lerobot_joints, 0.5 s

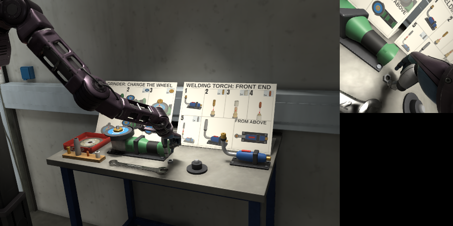R joints -14 35 28 53 71 -33 -46, 271 -553 46, 0 0 -100, 94 -35 0, 21, tips 12 16 104, 12 63 105, 5 36 62, -8 34 55, -18 33 50. Torso joints 940. Base. Camera -854 -672 550, 95 9 -29, 7 -99 -7
{"j1.pos": -14.0, "j2.pos": 35.3, "j3.pos": 28.1, "j4.pos": 53.0, "j5.pos": 71.2, "j6.pos": -33.4, "j7.pos": -46.2, "grip.pos": 26, "thumb_x.pos": 12.3, "thumb_y.pos": 16.0, "thumb_z.pos": 104.1, "index_x.pos": 12.3, "index_y.pos": 62.5, "index_z.pos": 105.0, "middle_x.pos": 5.3, "middle_y.pos": 36.5, "middle_z.pos": 62.2, "ring_x.pos": -8.1, "ring_y.pos": 34.1, "ring_z.pos": 55.2, "little_x.pos": -18.2, "little_y.pos": 33.4, "little_z.pos": 49.6, "t1.pos": 940.2, "forward.pos": 0.0, "left.pos": 0.0, "turn_left.pos": 0.0}

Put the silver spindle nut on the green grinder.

{"j1.pos": -5.1, "j2.pos": 34.4, "j3.pos": 29.1, "j4.pos": 36.8, "j5.pos": 79.9, "j6.pos": -32.1, "j7.pos": -65.1, "grip.pos": 26, "thumb_x.pos": 12.2, "thumb_y.pos": 15.7, "thumb_z.pos": 104.2, "index_x.pos": 12.2, "index_y.pos": 62.7, "index_z.pos": 105.0, "middle_x.pos": 5.3, "middle_y.pos": 36.5, "middle_z.pos": 62.3, "ring_x.pos": -8.1, "ring_y.pos": 33.8, "ring_z.pos": 54.5, "little_x.pos": -18.0, "little_y.pos": 33.4, "little_z.pos": 49.1, "t1.pos": 940.2, "forward.pos": 0.1, "left.pos": 0.0, "turn_left.pos": 0.0}
